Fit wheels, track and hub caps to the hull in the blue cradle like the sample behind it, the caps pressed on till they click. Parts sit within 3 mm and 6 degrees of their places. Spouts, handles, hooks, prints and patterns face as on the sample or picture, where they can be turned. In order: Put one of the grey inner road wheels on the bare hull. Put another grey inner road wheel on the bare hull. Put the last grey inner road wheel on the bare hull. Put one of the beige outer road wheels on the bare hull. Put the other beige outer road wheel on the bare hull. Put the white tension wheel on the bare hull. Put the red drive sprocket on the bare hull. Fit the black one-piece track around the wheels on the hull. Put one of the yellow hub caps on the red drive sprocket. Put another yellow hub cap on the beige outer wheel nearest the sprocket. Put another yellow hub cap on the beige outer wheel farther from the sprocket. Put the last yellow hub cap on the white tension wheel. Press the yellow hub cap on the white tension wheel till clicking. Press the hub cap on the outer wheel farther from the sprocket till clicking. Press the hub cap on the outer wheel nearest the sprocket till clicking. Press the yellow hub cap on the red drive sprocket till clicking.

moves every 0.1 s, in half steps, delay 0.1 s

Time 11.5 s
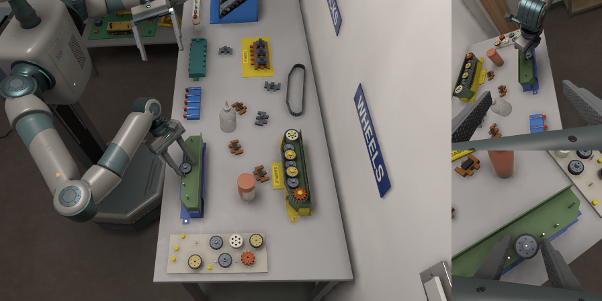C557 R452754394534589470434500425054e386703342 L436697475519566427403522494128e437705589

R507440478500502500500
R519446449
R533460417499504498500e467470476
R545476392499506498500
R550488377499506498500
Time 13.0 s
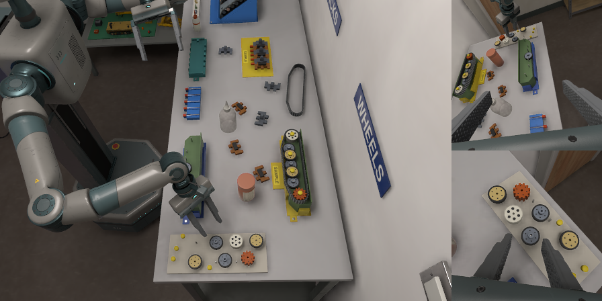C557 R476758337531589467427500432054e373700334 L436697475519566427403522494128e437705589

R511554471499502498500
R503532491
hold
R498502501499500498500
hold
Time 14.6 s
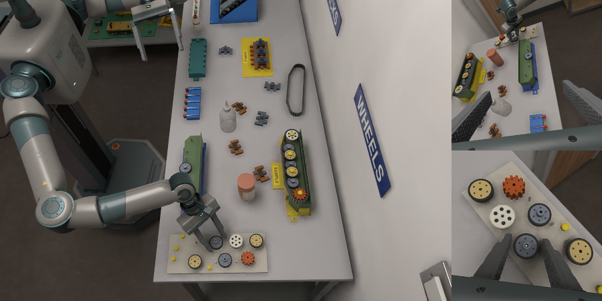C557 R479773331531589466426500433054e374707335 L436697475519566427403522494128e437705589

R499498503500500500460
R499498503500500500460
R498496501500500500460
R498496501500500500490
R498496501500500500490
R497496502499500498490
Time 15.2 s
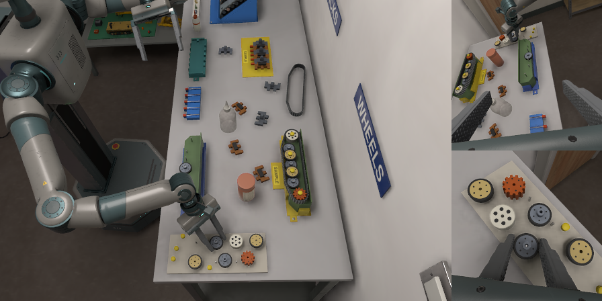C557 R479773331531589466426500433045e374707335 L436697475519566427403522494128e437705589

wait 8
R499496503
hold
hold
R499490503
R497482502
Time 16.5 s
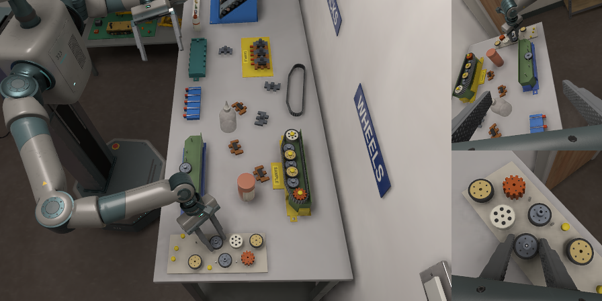C557 R479773331532588465426500433045e374707335 L436697475519566427403522494128e437705589

R497470502
R496456505
R490436514
R485418527
R474404547501498502500
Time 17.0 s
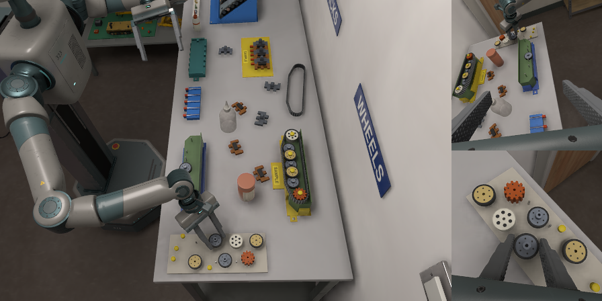C557 R478765332532588465426500433045e373703334 L436697475519566427403522494128e437705589

R462402565e496462493
R451408581
R441424595498498501500
R436446606498496501500
R432466614
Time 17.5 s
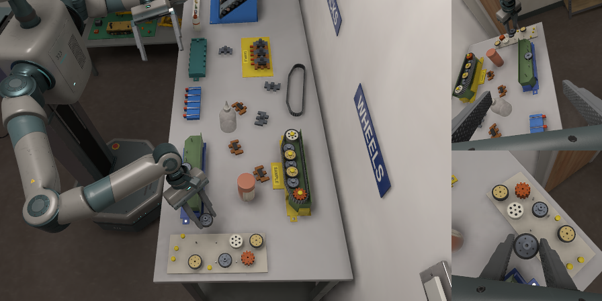C557 R470748346532588466427500432045e371697333 L436697475519566427403522494128e437705589

R430482617
R431494619501498502500
R435504614
R440510604501498502500e525506512
R453516577
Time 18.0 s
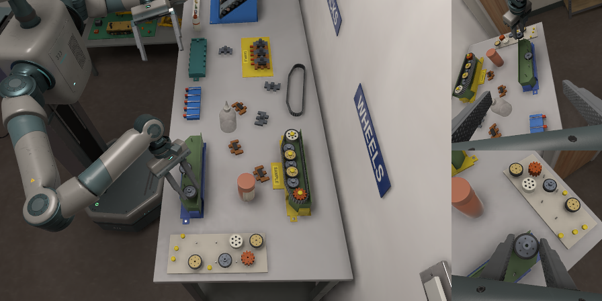C557 R457745367533588466428500430045e373698333 L436697475519566427403522494128e437705589

R469522550
R484530526
R492532510
R498528504
R497522502
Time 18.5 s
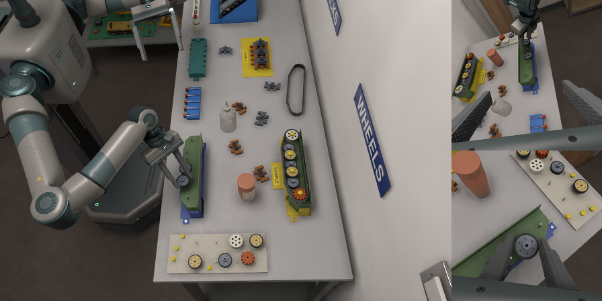C557 R451750377533588466429500430045e375700335 L436697475519566427403522494128e436705589

hold
R497506502
hold
hold
hold
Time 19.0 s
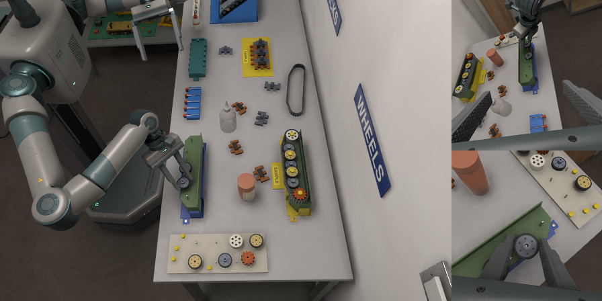C557 R451753377533588466429500430045e375701335 L436697475519566427403522494128e436705589

R499508503
R498520501
R498522501
R498516501
R498508501
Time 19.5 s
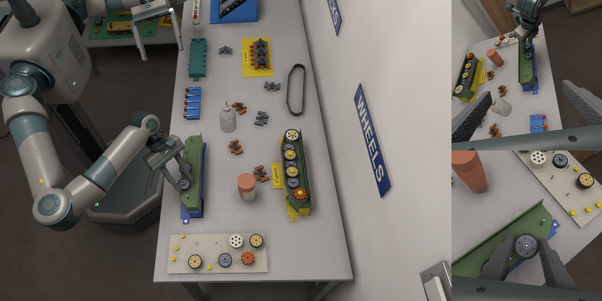C557 R451756377533588466429500430045e375702335 L436697475519566427403522494128e436705589

R498502501500500500510
R499500503500500500509
hold
hold
hold
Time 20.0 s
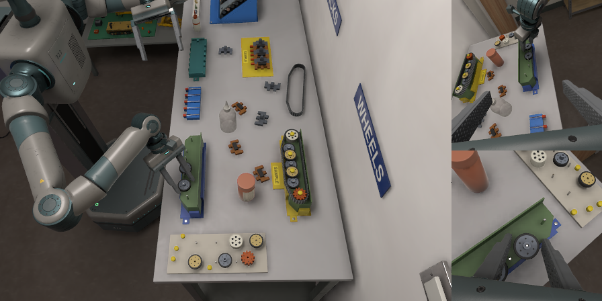C557 R452757377532588467429500430054e375703335 L436697475519566427403522494128e436705589

R497496502
hold
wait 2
R498488501
R498478501
R498458501
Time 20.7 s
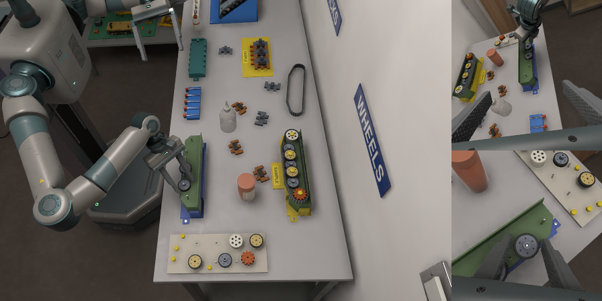C557 R451756377532588467429500430054e375703335 L436697475519566427403522494128e436705589

R499444498500498500500
R511440481500492500500
R526442456500482500500
R541460429500472500500
R552478409500462500500
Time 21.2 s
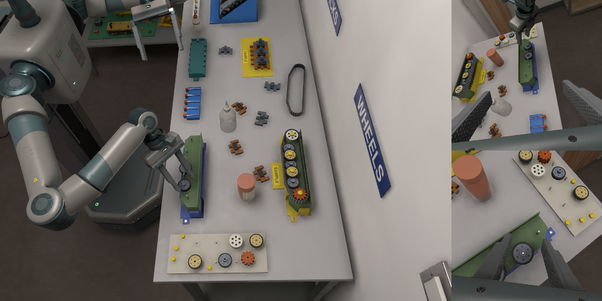C557 R455746372535589469435500424054e372698333 L436697475519566427403522494128e436705589

R559500395501458497500
R563514390501456497500e447496478
R565528386499458498500e457498483
R564536387499460498500
R564542387499460498500
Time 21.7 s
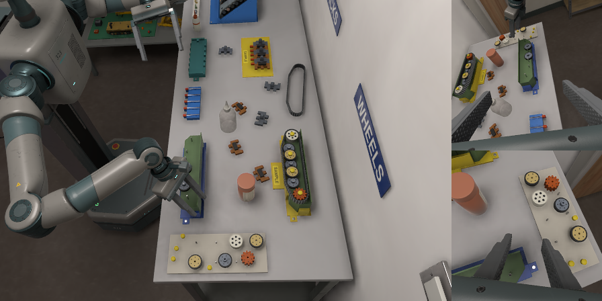C557 R467748352541589480457500410054e363696329 L436697475519566427403522494128e436705589

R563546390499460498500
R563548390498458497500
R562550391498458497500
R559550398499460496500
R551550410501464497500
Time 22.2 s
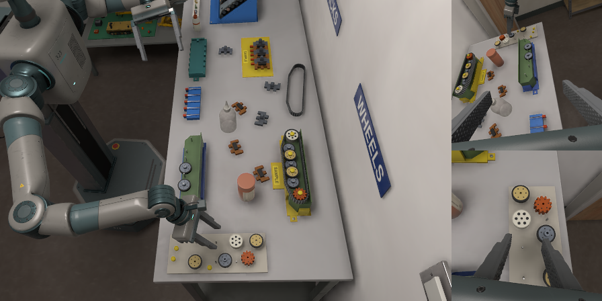C557 R480758329546589493485500401054e363699329 L436697475519566427403522494128e436705589

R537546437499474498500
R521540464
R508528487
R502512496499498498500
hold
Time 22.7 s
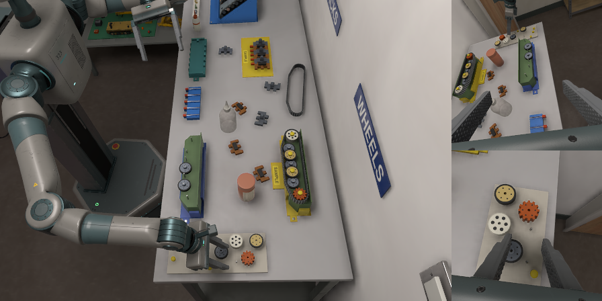C557 R486766318547589500499500400054e370703333 L436697475519566427403522494128e436705589

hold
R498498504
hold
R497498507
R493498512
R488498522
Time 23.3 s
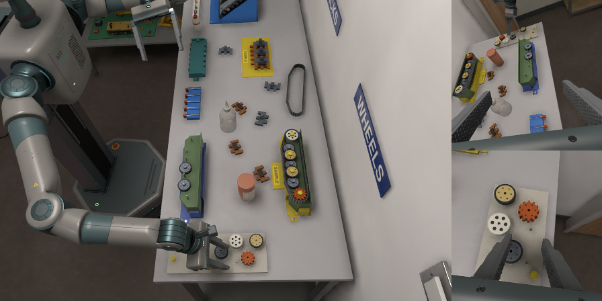C557 R486767318547588500500500400054e370704333 L436697475519566427403522494128e436705589

R484496533
R483496536
R484496533
R490498524
R493498514
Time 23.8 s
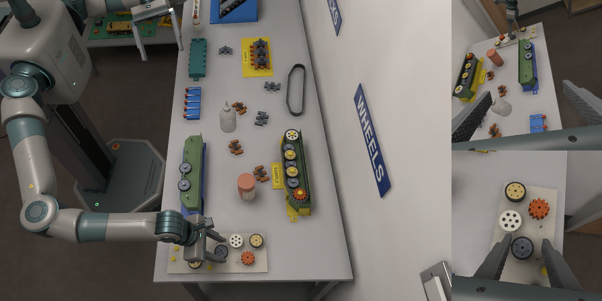C557 R484767324547588500499500400054e367703331 L436697475519566427403522494128e436705589

hold
hold
hold
R498510504498502501500
R498522501
R499532503
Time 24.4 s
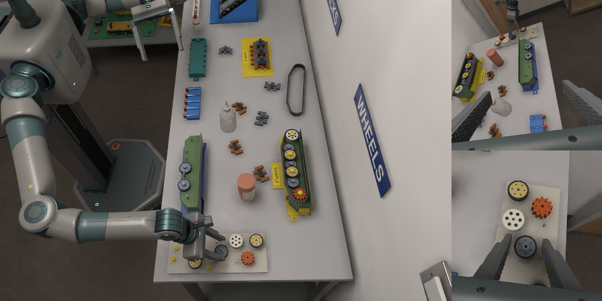C557 R483768324547588500499500400054e366703331 L436697475519566427403522494128e436705589

R498530501
R498524504
R497516502
hold
hold
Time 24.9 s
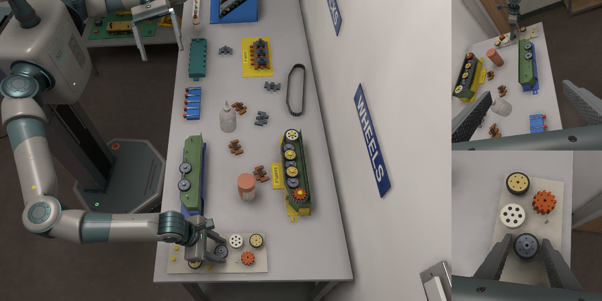C557 R483774324546589499499500400054e367706332 L436697475519566427403522494128e436705589

hold
R498496504500500500460
R498496504500500500460
R498496504500500500460
R498496501499500498490
R498496501499500498490
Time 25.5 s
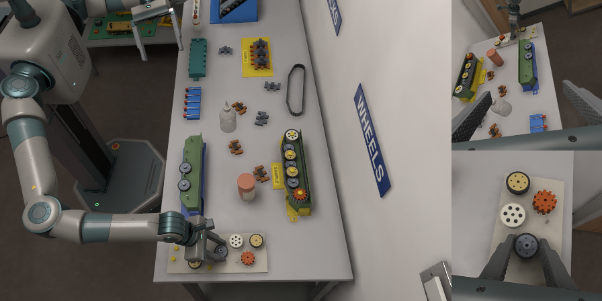C557 R483774324546589499499500400045e367706332 L436697475519566427403522494128e436705589

R498498501500500500490
R498498501500500500500
hold
R499496503
hold
R498496504
hold
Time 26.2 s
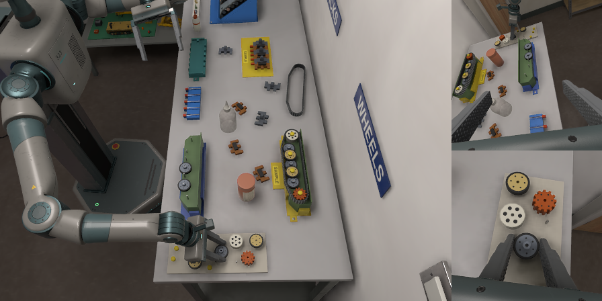C557 R483774324547588499499500400045e367706332 L436697475519566427403522494128e436705589

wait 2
R498490501
R498480501
R498466501
R497452507
R490436521500504500500
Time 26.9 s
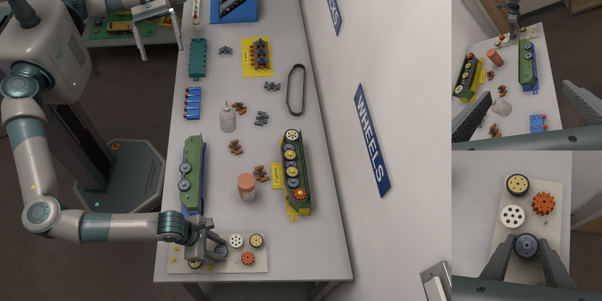C557 R483772324547588499499500400045e367705332 L436697475519566427403522494128e436705589

R484422540500510500500
R475414567500516500500e486464490
R467414590500522500500
R461420606500526500500
R458428613501528502500
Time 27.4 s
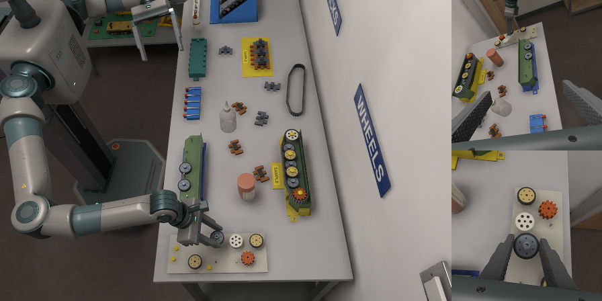C557 R480755335547588494489499401045e363698329 L436697475519566427403522494128e436705589

R455440620501528502500
R453452623501528502500
R452468629500528500500
R451480632500528500500
R452490633500528500500
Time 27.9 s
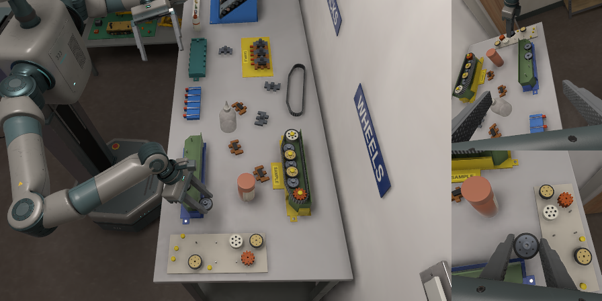C557 R471745360545588485469500405045e366696330 L436697475519566427403522494128e437705589

R452496633501528502500e570504532
R450500633501528502500e581504542
R450500633501526502500e588502549
R450500633500526500500
R450500633500526500500
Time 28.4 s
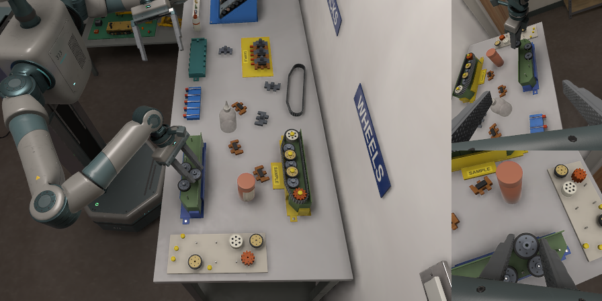C557 R462745384542588478453500412045e378697336 L436697475519566427403522494128e437705589

R451504627500526500500e602486573
R456506617501524502500e596462575
R466512586501518502500e572448557 Le498502501
R476520554501512502500e546458539
R486528526e522480522
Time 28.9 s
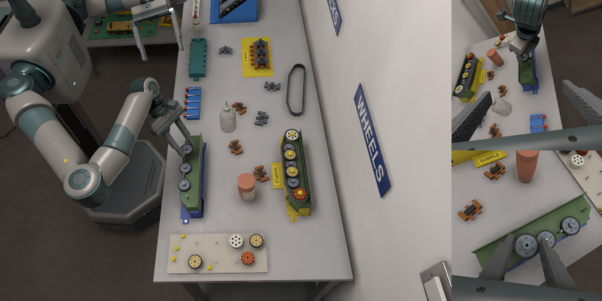C557 R453746410537588470438499422045e399691351 L436697476519566427403522494128e437705589

R492530510
R497528502
R498524501500500500500
R498514501
hold
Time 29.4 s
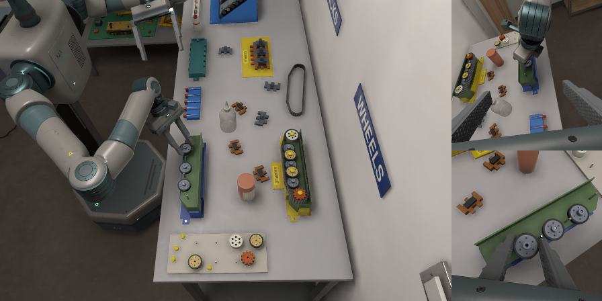C557 R452752412536588470437500423045e400692352 L436697475519566427403522494128e436705589

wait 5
R497498499
hold
hold
R497512499
R497522499
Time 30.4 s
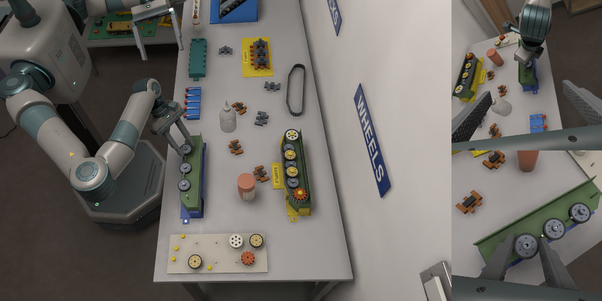C557 R452753412536588470437500423045e400692352 L436697476519566427403522494128e436705589

R498524501
R498516501
R498508501
R498504501500500500510
R498500501500500500509
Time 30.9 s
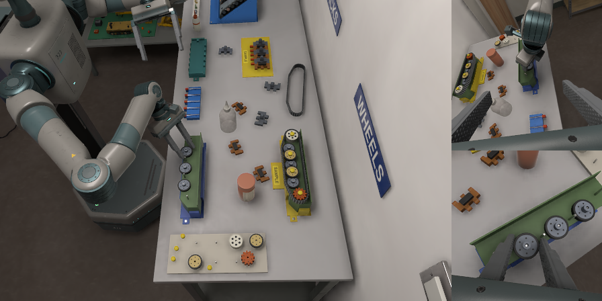C557 R452757412536588470437499423045e400695352 L436697475519566427403522494128e436705589

hold
R498498501
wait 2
R498488501
R498478501
R498458501
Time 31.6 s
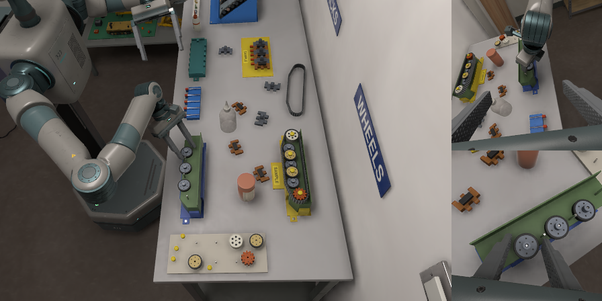C557 R452756411536588470437499423054e400695352 L436697475519566427403522494128e436705589

R498446497
R501442473
R502446443500502500500e458466463 Le500504500
R507462406500504500500e431474440
R510476380
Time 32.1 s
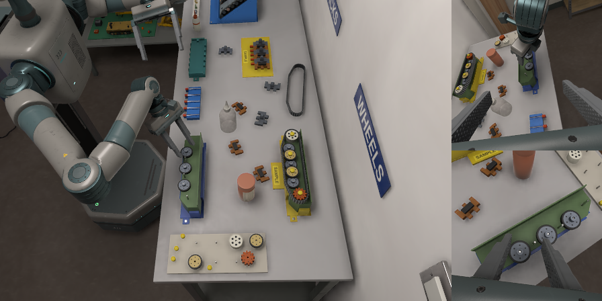C557 R452747406536588470436499423054e397690349 L436697476519566427403522494128e436705589

R511488362500504500500
R512492357500504500500
R512494357499504498500e407504444
R512496357499504498500e414500454
R512496357499504498500e417498459
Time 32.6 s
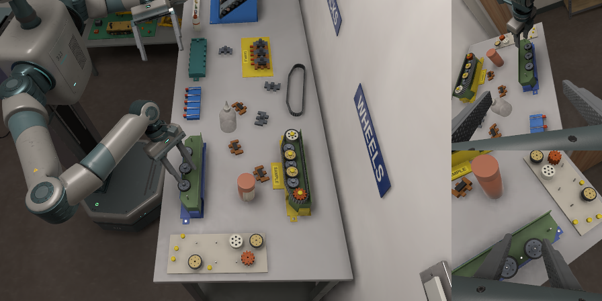C557 R456744375535589469434500425054e374688334 L436697475519566427403522494128e437705589

R512498357500506500500
R513504358
R511514360500504500500
R511526362499504498500
R510538365499504498500
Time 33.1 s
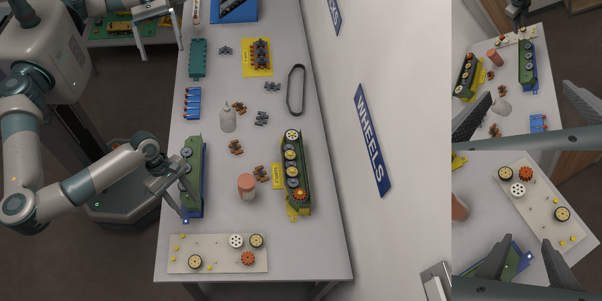C557 R458746349533589469432500427054e363689329 L436697475519566427403522494128e436705589

R511552370499504498500
R511562377499504498500e481512493
R510568387499504498500e492516498
R509568400499504498500e500514500
R505560429e504520502
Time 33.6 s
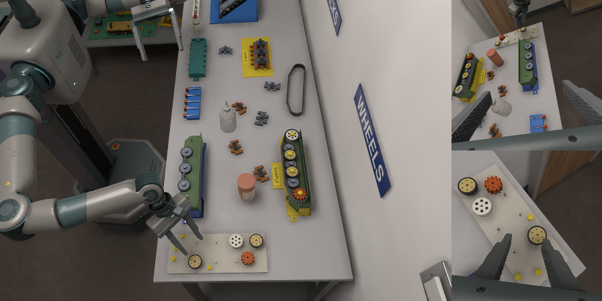C557 R461758323532589468430500429054e356692327 L436697475519566427403522494128e436705589

R502550460e507518503
R500530486e507514503
Re508504502
R498502501
hold
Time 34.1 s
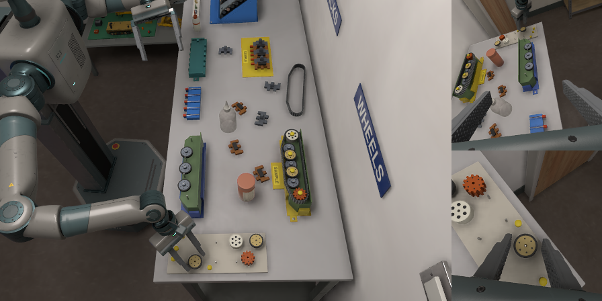C557 R461766315532589468429500429054e355695327 L436697475519566427403522494128e436705589

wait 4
R499496503
hold
R501496504
hold
R498496504
hold
hold
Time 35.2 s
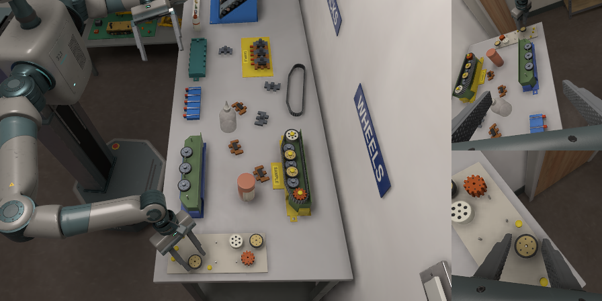C557 R462766315533589468429500429054e356694327 L436697475519566427403522494128e437705589

hold
R498510501500502500500
R498522501
R498526501
R498518501
R498508501
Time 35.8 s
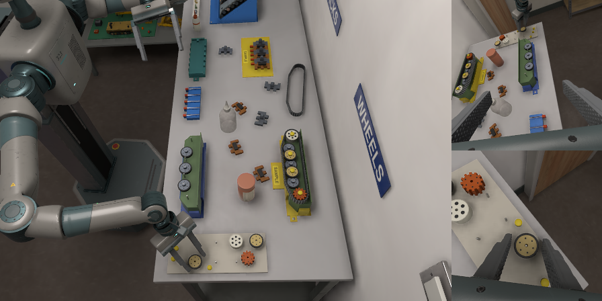C557 R462769315532589467429500430054e356695327 L436697475519566427403522494128e437705589

hold
hold
R498498504500500500460
R499496503500500500460
R499496503500500500460
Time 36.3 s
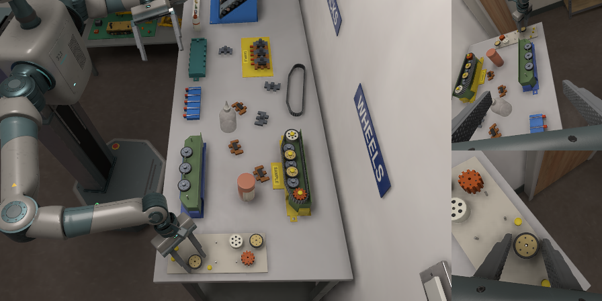C557 R462771315532589467429500430045e356696327 L436697475519566427403522494128e437705589

R499496503500500500490
R497496502500500500490
R497496502499500498490
hold
hold
hold
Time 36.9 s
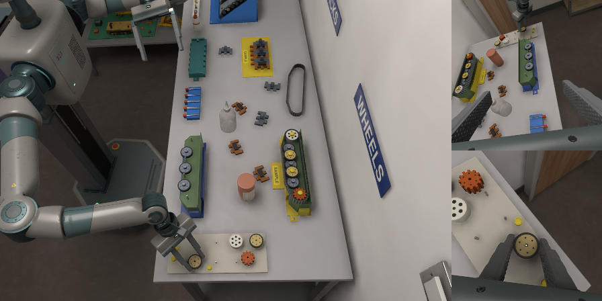C557 R462771315533589467429500430045e356696327 L436697475519566427403522494128e437705589

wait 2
R498490501
R498482501
R499470503
R499456506
R496440519
R494424541
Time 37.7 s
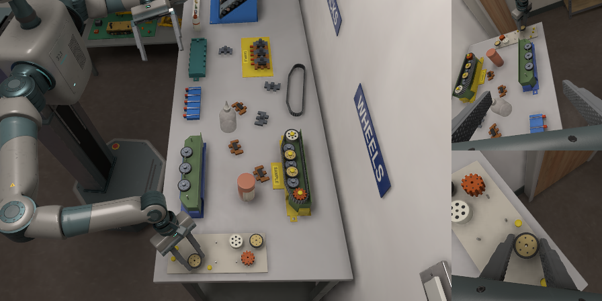C557 R462766315533589467429500430045e355694327 L436697475519566427403522494128e437705589

R490418567
R487416588
R484422605
R485428614
R483440622e538476513
